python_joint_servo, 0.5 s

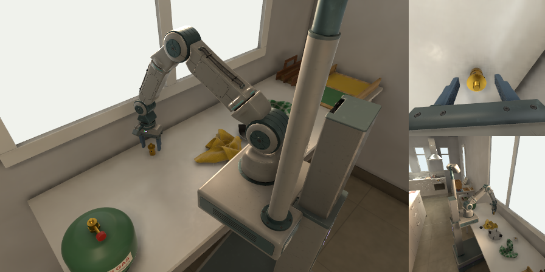R joints -5 52 4 99 -6 29 -101, 584 66 826, 1 0 -100, 92 39 1, 68. Torso joints 582. Base. Camera -226 645 1650, 51 -60 -62, -77 -64 -1
arm.servo_j([-0.079, 0.909, 0.063, 1.728, -0.108, 0.499, -1.761])
arm.gripper.move(0.068)
torso.move(0.582)
base.move(0.000, 0.000, 0.000)

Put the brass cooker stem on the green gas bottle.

arm.servo_j([-0.081, 0.942, 0.061, 1.721, -0.114, 0.471, -1.756])
